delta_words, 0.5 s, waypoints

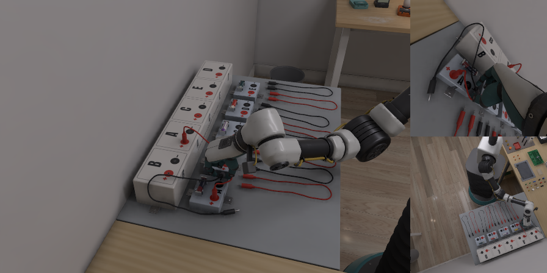R 31 710 722, 4 98 18, -97 0 25, 12, tips 15 28 124, 15 66 125, 6 43 75, -10 40 66, -22 39 60. Base. Camera 1576, -1 63 78, 100 2 0

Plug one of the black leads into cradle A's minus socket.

R right 2 down 5 away 8 close 1t500501500i500500500m500500500r500500500l500500500 B500500500
